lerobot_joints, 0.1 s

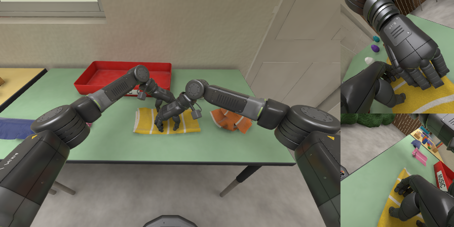R joints 84 23 -85 79 106 -60 -44, 506 9 17, -5 1 -100, -5 100 1, 41, tips 15 18 125, 21 75 126, 4 75 126, -13 75 122, -27 78 110. L joints 81 14 -73 50 103 -70 -58, 604 19 17, -5 -2 -100, -6 100 -2, 42, tips 15 -19 125, 21 -75 125, 4 -75 125, -13 -76 122, -27 -78 110. Torso joints 206. Base. Head 0 40. Camera 142 0 512, 68 0 -74, 0 -100 0
{"right_j1.pos": 83.8, "right_j2.pos": 23.3, "right_j3.pos": -85.2, "right_j4.pos": 79.1, "right_j5.pos": 105.5, "right_j6.pos": -59.8, "right_j7.pos": -44.4, "right_grip.pos": 43, "right_thumb_x.pos": 14.6, "right_thumb_y.pos": 18.5, "right_thumb_z.pos": 124.6, "right_index_x.pos": 21.2, "right_index_y.pos": 74.7, "right_index_z.pos": 125.7, "right_middle_x.pos": 3.9, "right_middle_y.pos": 74.8, "right_middle_z.pos": 125.7, "right_ring_x.pos": -12.9, "right_ring_y.pos": 75.3, "right_ring_z.pos": 121.8, "right_little_x.pos": -27.2, "right_little_y.pos": 77.8, "right_little_z.pos": 109.7, "left_j1.pos": 81.4, "left_j2.pos": 13.5, "left_j3.pos": -72.7, "left_j4.pos": 49.8, "left_j5.pos": 102.6, "left_j6.pos": -69.9, "left_j7.pos": -57.6, "left_grip.pos": 43, "left_thumb_x.pos": 14.9, "left_thumb_y.pos": -18.6, "left_thumb_z.pos": 124.6, "left_index_x.pos": 21.2, "left_index_y.pos": -75.1, "left_index_z.pos": 125.5, "left_middle_x.pos": 3.5, "left_middle_y.pos": -75.2, "left_middle_z.pos": 125.3, "left_ring_x.pos": -12.8, "left_ring_y.pos": -75.7, "left_ring_z.pos": 121.5, "left_little_x.pos": -27.5, "left_little_y.pos": -77.6, "left_little_z.pos": 109.6, "t1.pos": 206.4, "forward.pos": 0.0, "left.pos": 0.0, "turn_left.pos": 0.0, "pan.pos": 0.0, "tilt.pos": 40.0}

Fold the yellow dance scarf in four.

{"right_j1.pos": 83.4, "right_j2.pos": 23.2, "right_j3.pos": -85.2, "right_j4.pos": 78.8, "right_j5.pos": 105.3, "right_j6.pos": -59.6, "right_j7.pos": -44.7, "right_grip.pos": 43, "right_thumb_x.pos": 14.7, "right_thumb_y.pos": 18.2, "right_thumb_z.pos": 124.6, "right_index_x.pos": 21.2, "right_index_y.pos": 74.8, "right_index_z.pos": 125.7, "right_middle_x.pos": 3.9, "right_middle_y.pos": 74.4, "right_middle_z.pos": 125.6, "right_ring_x.pos": -12.8, "right_ring_y.pos": 75.4, "right_ring_z.pos": 121.8, "right_little_x.pos": -27.1, "right_little_y.pos": 78.0, "right_little_z.pos": 109.6, "left_j1.pos": 81.0, "left_j2.pos": 13.3, "left_j3.pos": -72.7, "left_j4.pos": 49.3, "left_j5.pos": 102.5, "left_j6.pos": -69.6, "left_j7.pos": -58.1, "left_grip.pos": 43, "left_thumb_x.pos": 14.6, "left_thumb_y.pos": -19.3, "left_thumb_z.pos": 124.6, "left_index_x.pos": 21.2, "left_index_y.pos": -75.2, "left_index_z.pos": 125.4, "left_middle_x.pos": 3.6, "left_middle_y.pos": -75.3, "left_middle_z.pos": 125.3, "left_ring_x.pos": -12.0, "left_ring_y.pos": -75.7, "left_ring_z.pos": 121.6, "left_little_x.pos": -27.4, "left_little_y.pos": -76.9, "left_little_z.pos": 109.6, "t1.pos": 206.3, "forward.pos": 0.0, "left.pos": 0.0, "turn_left.pos": 0.0, "pan.pos": 0.1, "tilt.pos": 40.0}
